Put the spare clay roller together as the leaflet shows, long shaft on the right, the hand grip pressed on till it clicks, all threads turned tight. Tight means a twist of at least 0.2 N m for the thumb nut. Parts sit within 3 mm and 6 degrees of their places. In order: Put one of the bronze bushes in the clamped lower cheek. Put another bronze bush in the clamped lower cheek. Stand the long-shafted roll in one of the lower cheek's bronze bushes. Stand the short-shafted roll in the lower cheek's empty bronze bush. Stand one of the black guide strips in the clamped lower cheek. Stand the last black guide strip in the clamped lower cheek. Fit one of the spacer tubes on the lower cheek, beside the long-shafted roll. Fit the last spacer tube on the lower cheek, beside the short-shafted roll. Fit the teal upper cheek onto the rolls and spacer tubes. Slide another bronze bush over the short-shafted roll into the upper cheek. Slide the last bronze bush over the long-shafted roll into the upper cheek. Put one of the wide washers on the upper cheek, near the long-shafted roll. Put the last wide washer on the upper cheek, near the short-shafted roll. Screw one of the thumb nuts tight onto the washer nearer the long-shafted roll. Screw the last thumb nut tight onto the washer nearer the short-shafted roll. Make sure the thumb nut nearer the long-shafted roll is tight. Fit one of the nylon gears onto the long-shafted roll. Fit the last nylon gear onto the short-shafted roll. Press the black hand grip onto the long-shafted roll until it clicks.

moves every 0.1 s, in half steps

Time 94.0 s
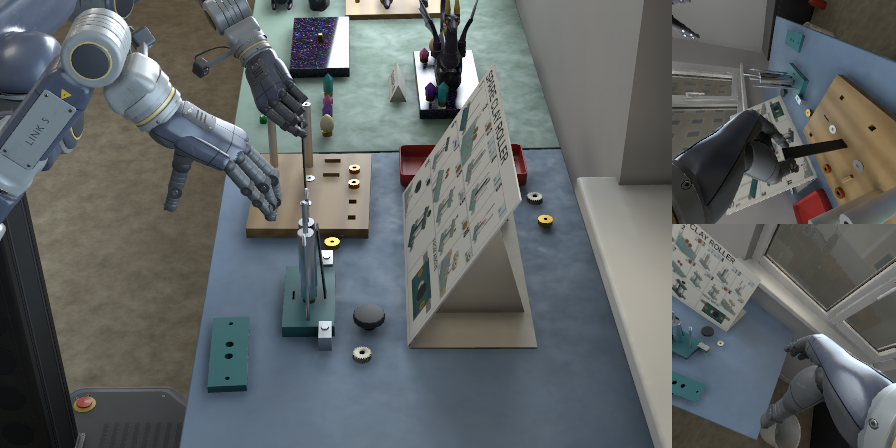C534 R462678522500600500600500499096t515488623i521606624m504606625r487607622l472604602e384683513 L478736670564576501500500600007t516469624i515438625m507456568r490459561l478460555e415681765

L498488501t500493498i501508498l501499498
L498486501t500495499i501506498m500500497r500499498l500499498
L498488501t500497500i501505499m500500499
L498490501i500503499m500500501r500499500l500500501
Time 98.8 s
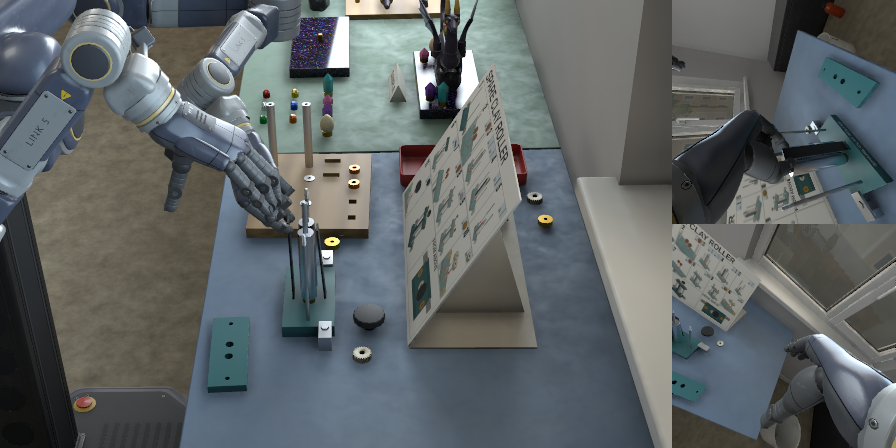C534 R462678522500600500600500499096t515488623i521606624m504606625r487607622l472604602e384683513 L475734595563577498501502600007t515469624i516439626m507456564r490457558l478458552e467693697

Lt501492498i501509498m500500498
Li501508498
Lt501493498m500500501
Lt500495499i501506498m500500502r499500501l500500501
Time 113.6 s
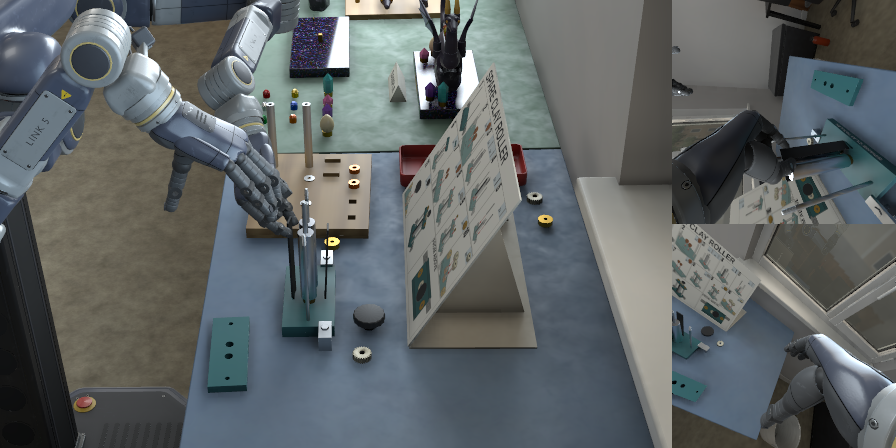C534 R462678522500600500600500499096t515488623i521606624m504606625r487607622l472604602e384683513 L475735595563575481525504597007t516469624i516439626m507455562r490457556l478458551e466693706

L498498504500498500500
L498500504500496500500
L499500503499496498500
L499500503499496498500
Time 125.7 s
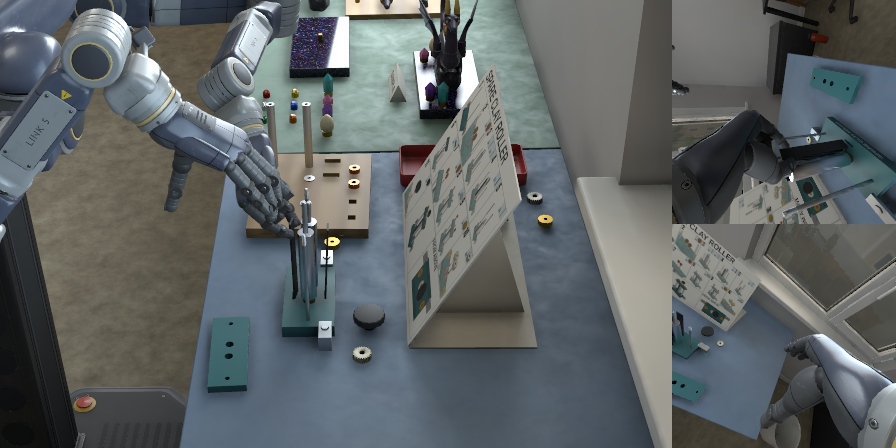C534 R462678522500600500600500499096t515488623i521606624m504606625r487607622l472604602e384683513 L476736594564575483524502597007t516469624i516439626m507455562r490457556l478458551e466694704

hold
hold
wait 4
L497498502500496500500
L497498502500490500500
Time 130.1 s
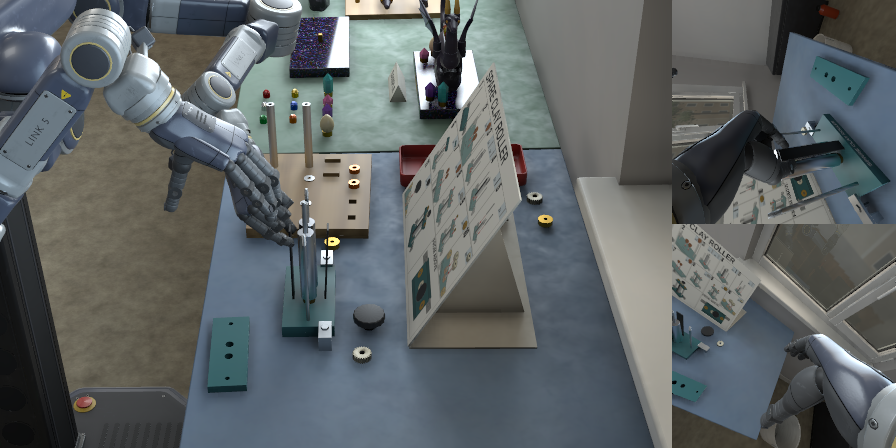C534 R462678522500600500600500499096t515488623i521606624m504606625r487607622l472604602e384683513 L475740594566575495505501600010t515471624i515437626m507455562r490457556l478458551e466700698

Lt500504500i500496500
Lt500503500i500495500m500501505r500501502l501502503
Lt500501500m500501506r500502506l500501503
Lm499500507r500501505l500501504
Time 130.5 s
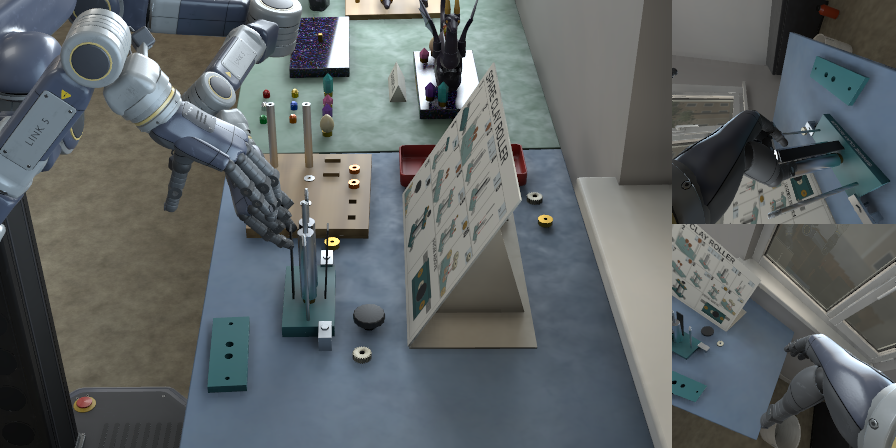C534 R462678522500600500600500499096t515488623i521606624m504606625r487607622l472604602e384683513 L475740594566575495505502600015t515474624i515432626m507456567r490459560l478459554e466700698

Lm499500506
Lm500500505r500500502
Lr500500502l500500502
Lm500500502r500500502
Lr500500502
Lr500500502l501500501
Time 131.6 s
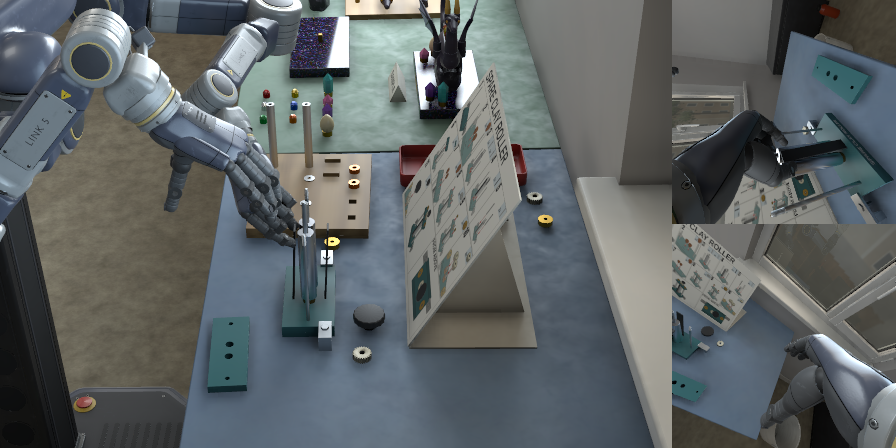C534 R462678522500600500600500499096t515488623i521606624m504606625r487607622l472604602e384683513 L476739594566575495505502600015t515474624i515431626m506457574r490460566l478461559e466700698

L502494503l501500501
hold
hold
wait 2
Lt500498500i500503499
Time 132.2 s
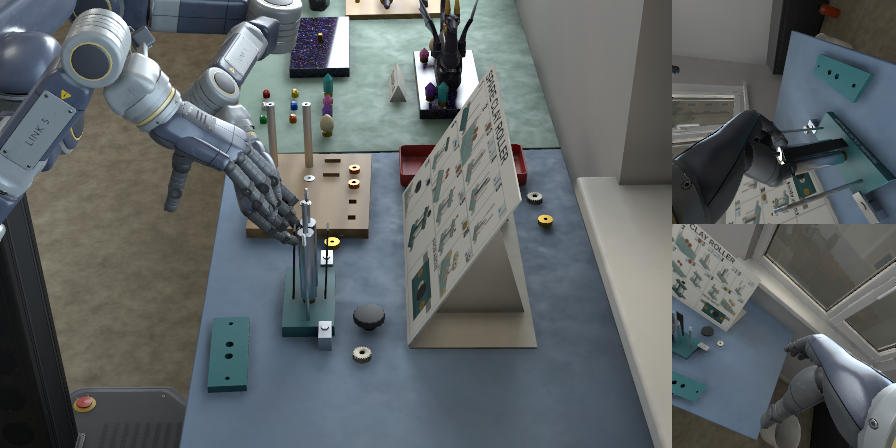C534 R462678522500600500600500499096t515488623i521606624m504606625r487607622l472604602e384683513 L477738595566575495505502600015t515474624i515431626m506457574r490460566l479461560e466699698

Lt500494499i500507498m500500499r500500498l500500499
Lt500497500i500504500m500500501r500500499l500501500
Lt500498500i500501500m500500501
Lt500496499i500503499m500500498r500500498l500500498
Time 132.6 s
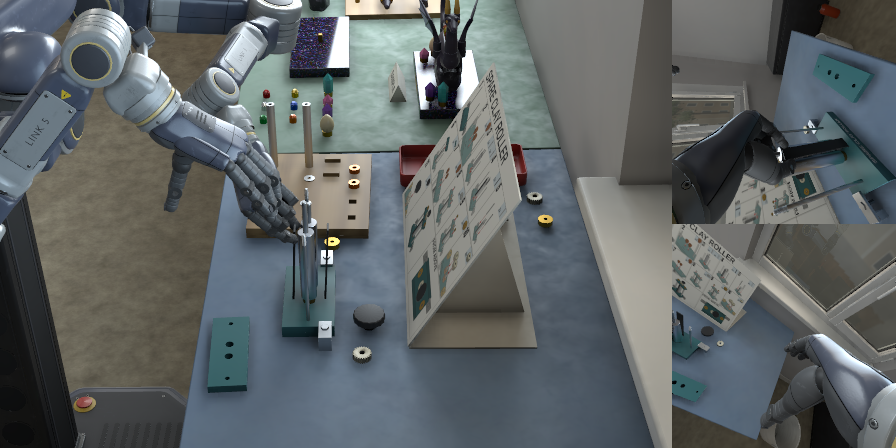C534 R462678522500600500600500499096t515488623i521606624m504606625r487607622l472604602e384683513 L477738595566575495505502600010t515471624i516436625m506457574r490460565l479461559e466699698

Lt500495499i500505499m500500497r500500497l501500497
Lm500500497
Lm500500497r500500497l501500497
Lt500495499i501504499m500500497
Lm500500497r500499498l500499498
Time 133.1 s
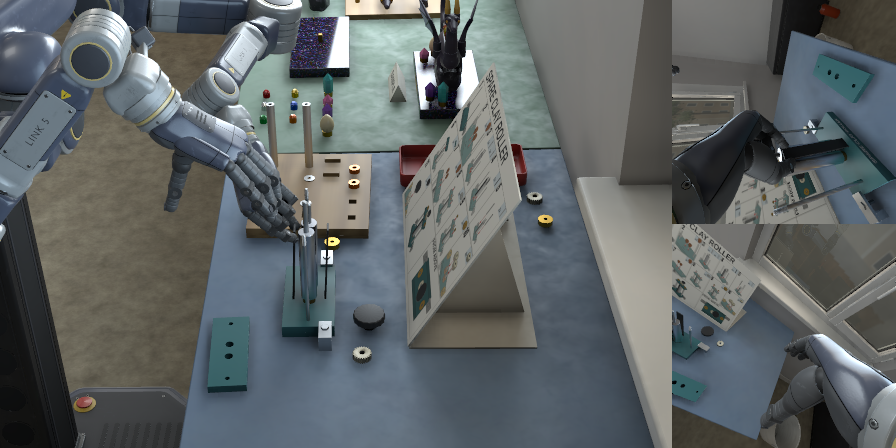C534 R462678522500600500600500499096t515488623i521606624m504606625r487607622l472604602e384683513 L477738595566575495505502600007t515469624i516437625m506456569r490460561l479461555e466699698

Lm500500497
Li500504499r500499499l500499499
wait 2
L497498502
L494500501
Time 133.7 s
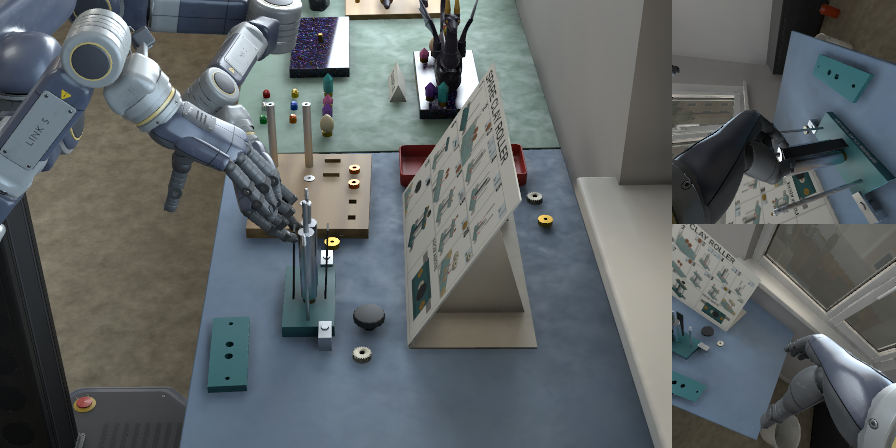C534 R462678522500600500600500499096t515488623i521606624m504606625r487607622l472604602e384683513 L476738595566575495505502600007t515469624i515437625m507456567r490459560l479460554e466699698

L494500501501500497500e501494494
L491500501500500496500
L491498501
L492498502501500497500
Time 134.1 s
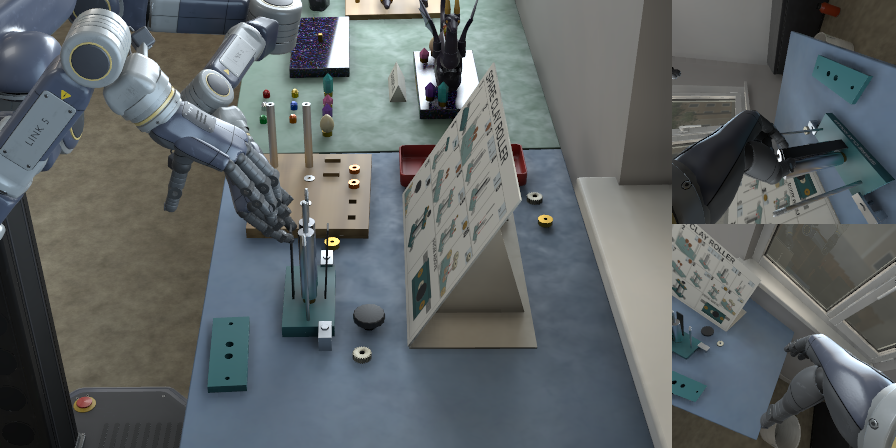C534 R462678522500600500600500499096t515488623i521606624m504606625r487607622l472604602e384683513 L475738594567574496505501600007t515469624i515437625m507456567r490459560l479460554e466699697

L494498501
L494500501499500498500
L495500503499500498500
hold
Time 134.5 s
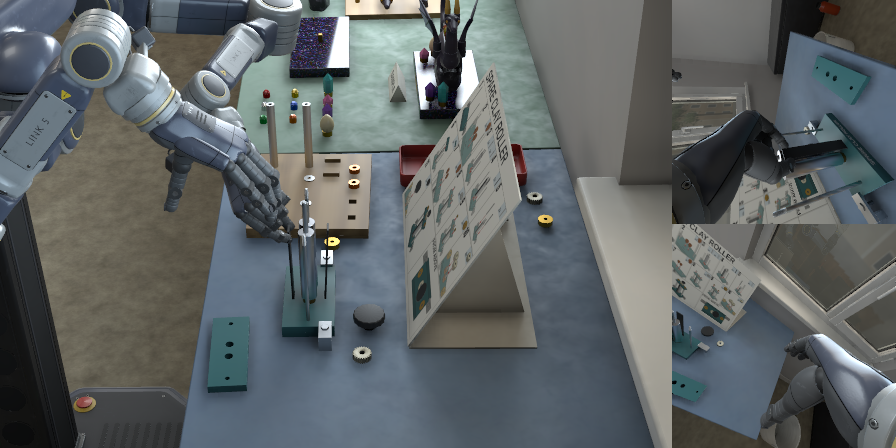C534 R462678522500600500600500499096t515488623i521606624m504606625r487607622l472604602e384683513 L474738594569573495505501600007t515469624i515437625m507456567r490459560l479460554e466699697

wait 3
Lt501496499r499499499
L499498503r499499500
L498498504t501497499i501503499m500500501
Lr500500501l500500501
L498500504
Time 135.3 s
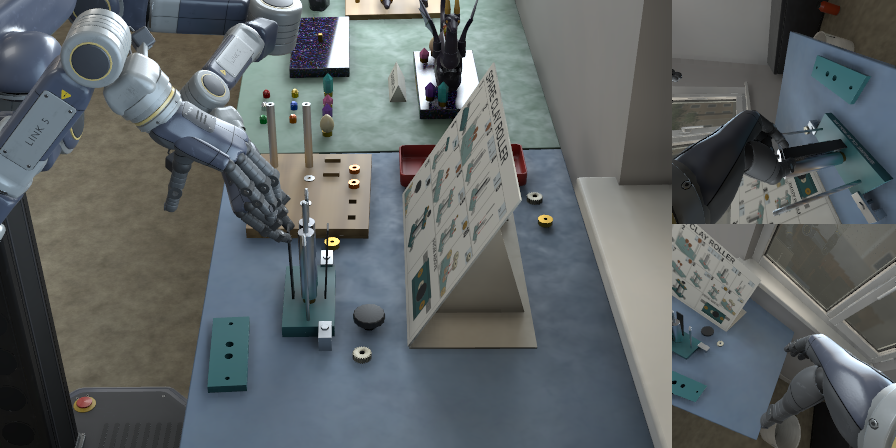C534 R462678522500600500600500499096t515488623i521606624m504606625r487607622l472604602e384683513 L474738595569573495505501600007t516469624i516437625m507456567r490459560l478460554e466699697

Lt500497500i500503500m500500501
Lr500500501
Lt500498500i500502500
Lt500499499i500501499
Lt500501499i500499499m500500499r500500499
Lt500502500i500498500
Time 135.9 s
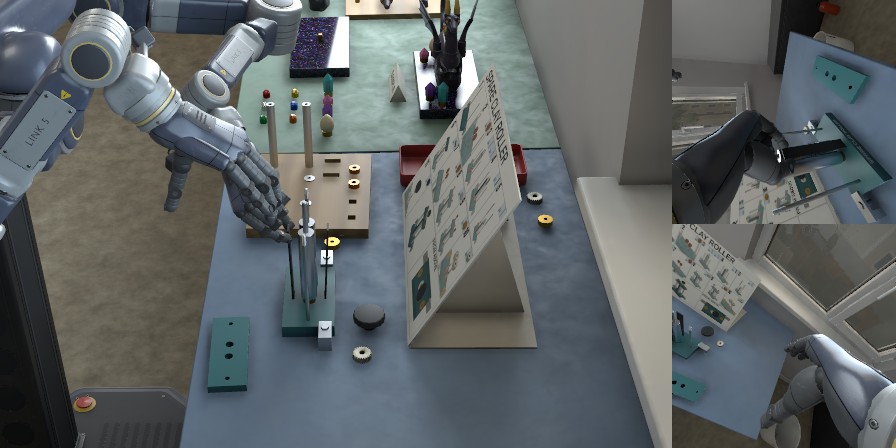C534 R462678522500600500600500499096t515488623i521606624m504606625r487607622l472604602e384683513 L474738595569573495505501600009t515470624i516436625m507456567r490459560l478460555e466699697

Lt500502500i500498500
hold
Lt500502500i500499500m500500502r500500502l500500502
Lt500502500i500498500m500500505r500500503
hold
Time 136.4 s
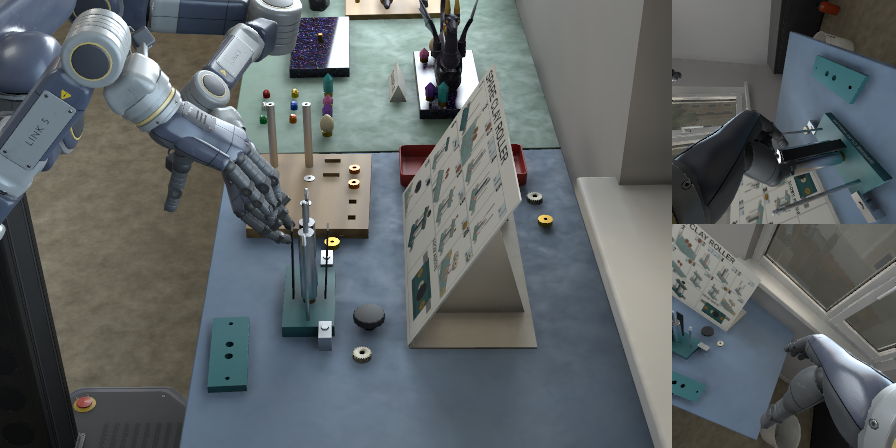C534 R462678522500600500600500499096t515488623i521606624m504606625r487607622l472604602e384683513 L474738595569573496505501600012t515472624i516434625m507457569r490459562l478460556e466699697

Lt500502500m500500504r500500502l500500502
Lr500500502
L499498503m499500502r500500502
L504498502499500503500l501500501
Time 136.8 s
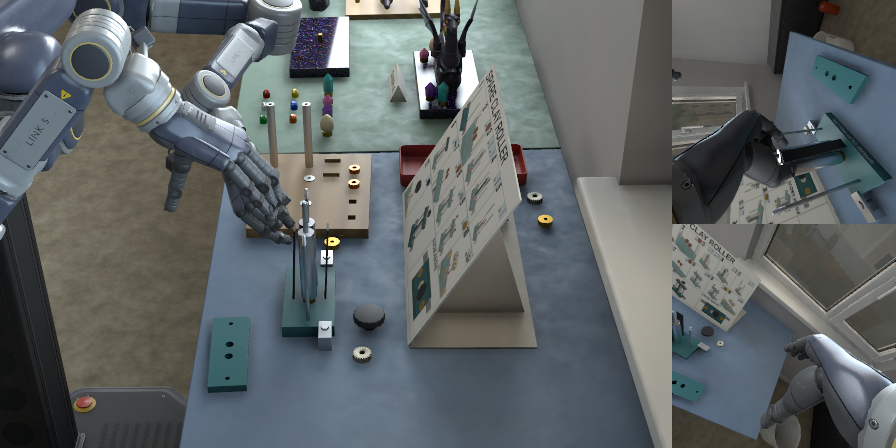C534 R462678522500600500600500499096t515488623i521606624m504606625r487607622l472604602e384683513 L474738595568573495505501600014t515474624i516433625m506457574r490459565l478460558e466699697

L507496500r500501501
L510496501500500504500r500501501l501501501
L507498500
L506498501499500503500i499500500
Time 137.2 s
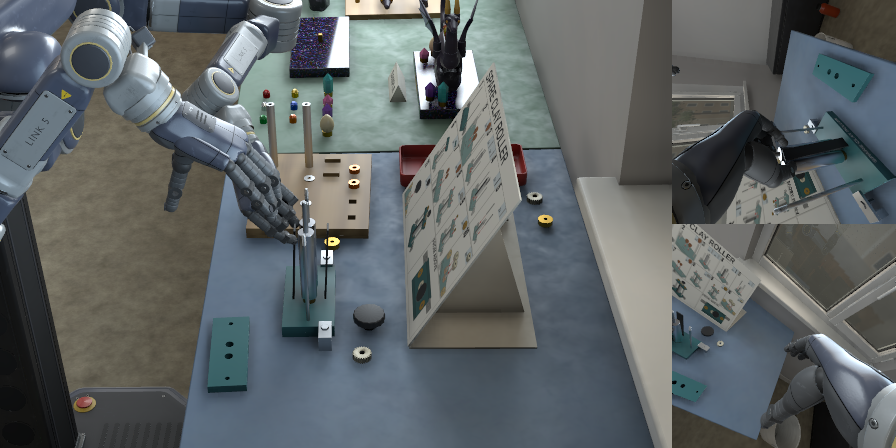C534 R462678522500600500600500499096t515488623i521606624m504606625r487607622l472604602e384683513 L477738595566575496505501600015t515474624i516433625m506457574r490460566l479461559e466699698

hold
hold
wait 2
Lt500496500i500503500
hold
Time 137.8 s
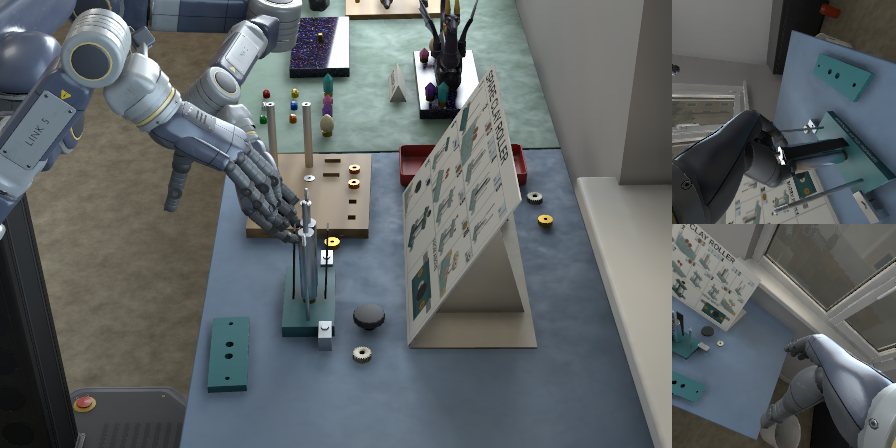C534 R462678522500600500600500499096t515488623i521606624m504606625r487607622l472604602e384683513 L477738595566575495505502600013t515473624i515433625m506457574r490460566l479461559e466698698

Li500504500
Lt500501500i500501500
Lt500496499i500504499m500500499r500500499l500500499
Lt500495499i500505499m501500497r500500497l500500497
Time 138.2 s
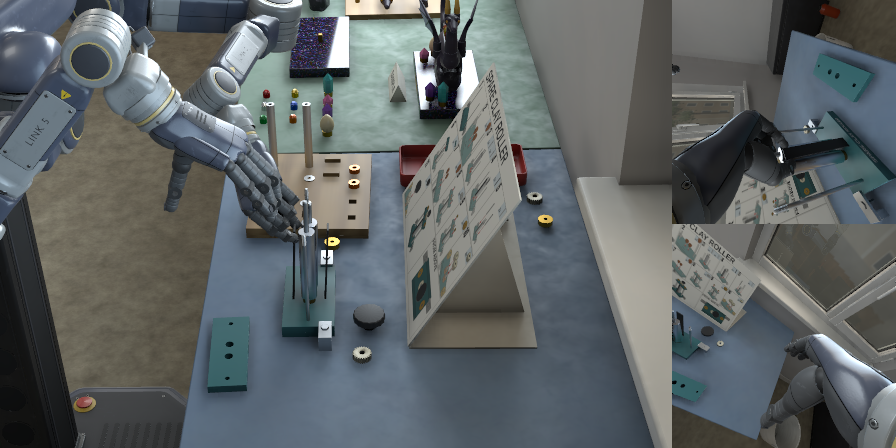C534 R462678522500600500600500499096t515488623i521606624m504606625r487607622l472604602e384683513 L477738595566575495505502600008t515470624i515436625m506457573r490460565l479461559e466698698

hold
Lt500498500i500503500m500500497r500500497l501500497
Lt500497500m500500497r500500497l500499498
Li500504499r500499498
Lt501495499i501505499m500499498r500499498l500499499
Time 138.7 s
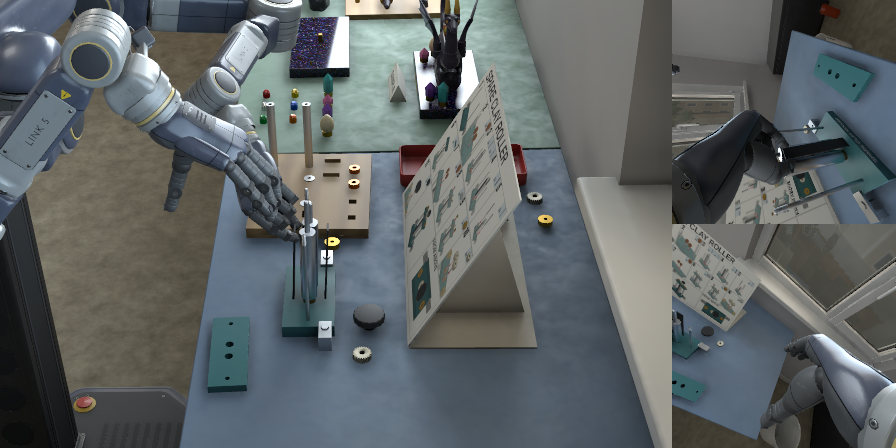C534 R462678522500600500600500499096t515488623i521606624m504606625r487607622l472604602e384683513 L477738595566575495505502600007t515469624i515437625m507457569r490459561l478460555e466698698

Lm500499498
hold
Lt500495499l500500499
Lr500499499
L497500502
L494500501499500498500t500496499i500504499
L491500501501500497500r500500501l501500501
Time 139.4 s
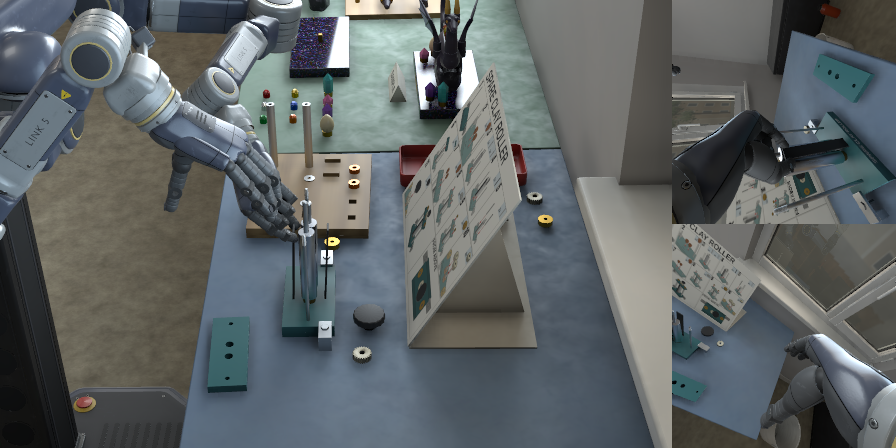C534 R462678522500600500600500499096t515488623i521606624m504606625r487607622l472604602e384683513 L476738595566575495505502600007t515469624i515437625m507456567r490458559l478460554e466699698

L489500502500500496500m500500501
L489500502500500496500i501503499
L488500503500500496500t501497499
L488500503500500496500
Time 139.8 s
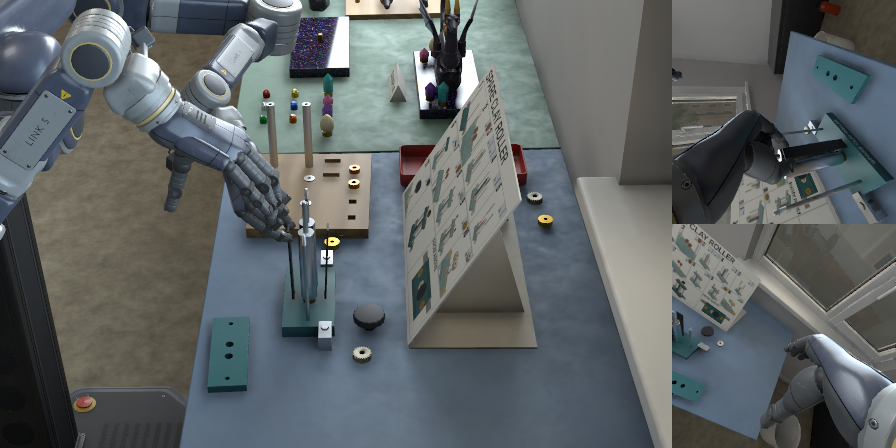C534 R462678522500600500600500499096t515488623i521606624m504606625r487607622l472604602e384683513 L474738595569572495505502600008t515469624i516437625m507456568r490458560l479460555e466700697

L491500501r500501501
L494500501501500497500i500503499m500501501l500500501
hold
Lt500498500i500501500
Lt500500501i501500500m500499499r500499499l500500499
Lt500502500i500499500
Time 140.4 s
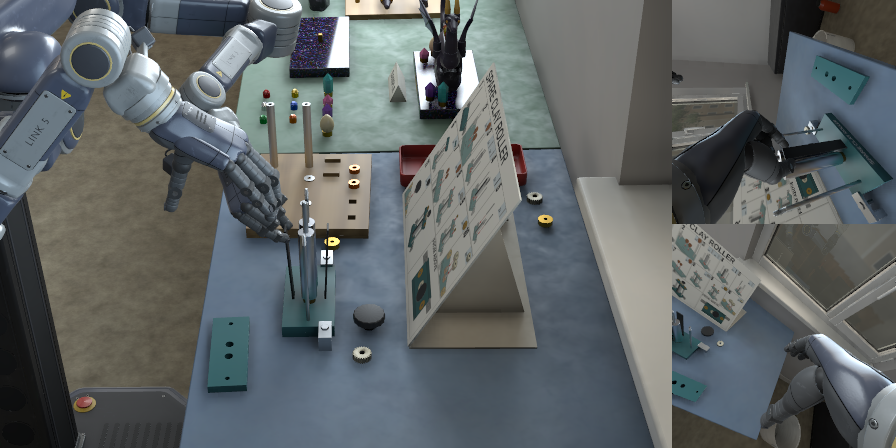C534 R462678522500600500600500499096t515488623i521606624m504606625r487607622l472604602e384683513 L473738595570571496505501600009t515470625i516437625m507456568r491459561l479460555e466700697

Lt500503500i500497500
hold
Lm500500501r500501501l500500501
Lt500502500i499498500m500501503r500501503l501501502
Lm500502504r500502503l501502503
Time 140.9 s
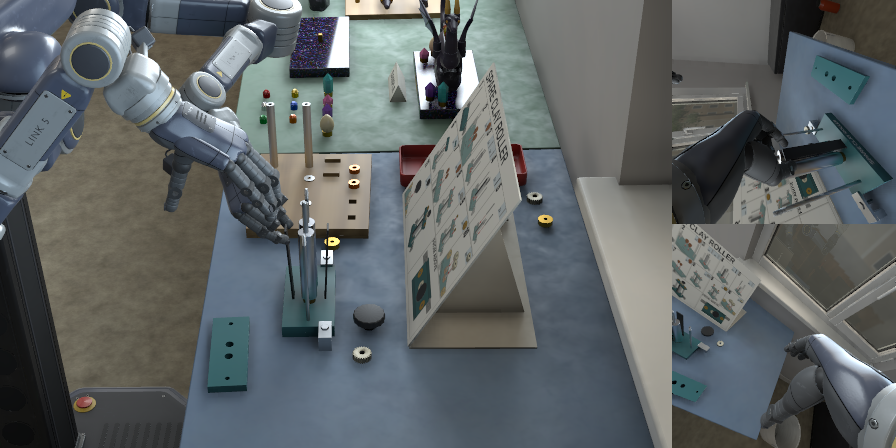C534 R462678522500600500600500499096t515488623i521606624m504606625r487607622l472604602e384683513 L474738595570571496505501600013t515473624i515433625m507456570r491459562l479460556e466700697

L498498501m500501504r500501503
Ll500500502
Lm499499502r499500502
Ll500500501
Ll500500501
L492498502m500500501l500500501
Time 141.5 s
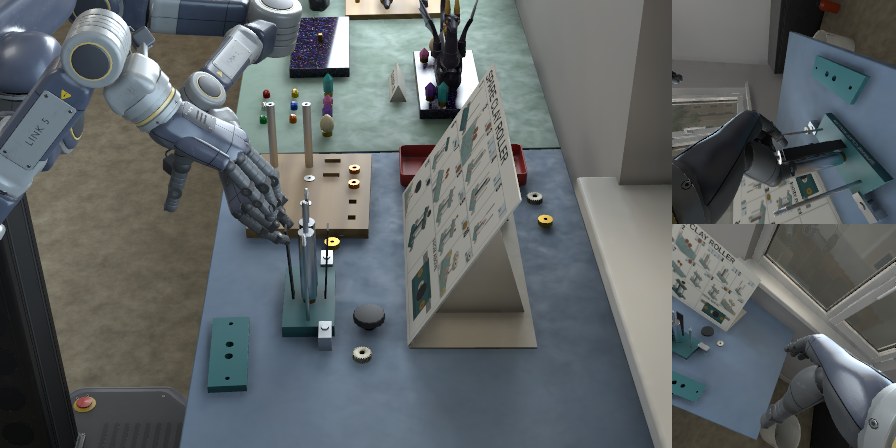C534 R462678522500600500600500499096t515488623i521606624m504606625r487607622l472604602e384683513 L474738595570571496505501600014t515474624i515432625m506457573r490460565l479461559e466700697

L483498503
L481498507
L483498515e501496509
L490500522e501494516
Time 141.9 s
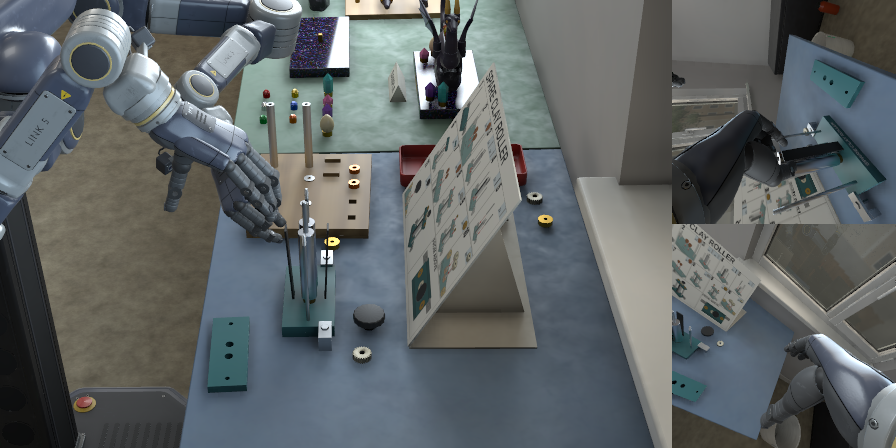C534 R462678522500600500600500499096t515488623i521606624m504606625r487607622l472604602e384683513 L470738596570571495505501600014t515474624i515432625m506457574r490460566l479461559e466700697

L497500525
L503500520
L506498510
L507498503
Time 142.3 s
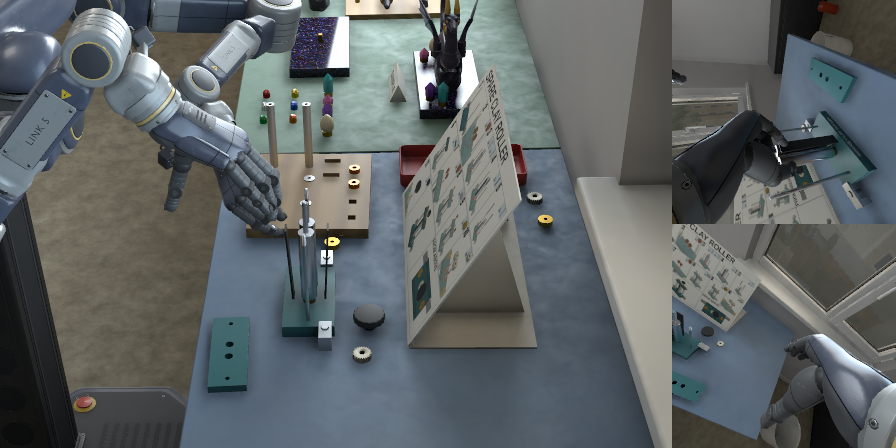C534 R462678522500600500600500499096t515488623i521606624m504606625r487607622l472604602e384683513 L471738600570571495505501600014t515474624i515432625m506457574r490460566l479461559e465700701

L506498501
hold
hold
hold
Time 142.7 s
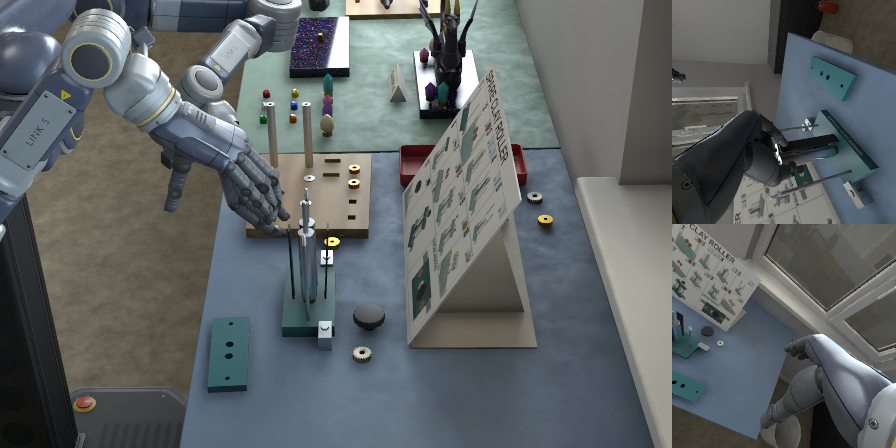C534 R462678522500600500600500499096t515488623i521606624m504606625r487607622l472604602e384683513 L472738600570571496505501600014t515474624i515432625m506457574r490460566l479461559e465700701

hold
L498500501
hold
hold
hold
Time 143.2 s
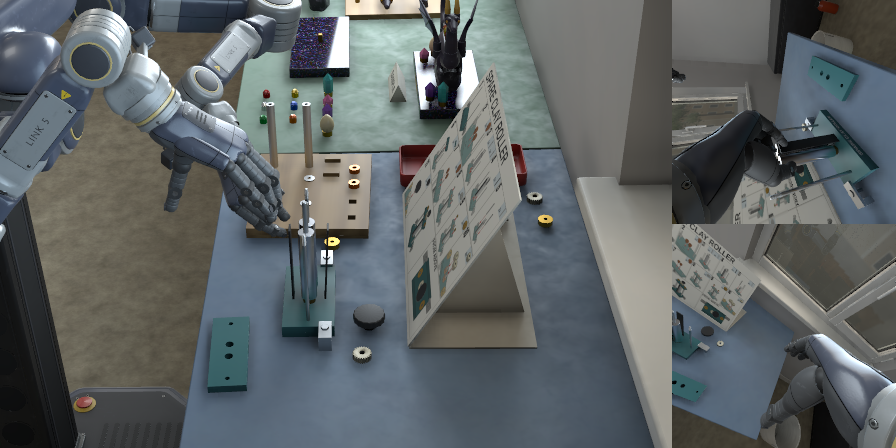C534 R462678522500600500600500499096t515488623i521606624m504606625r487607622l472604602e384683513 L472738600570571496505501600014t515474624i515432625m506457574r490460566l479461559e465700701

hold
hold
L499498503
hold
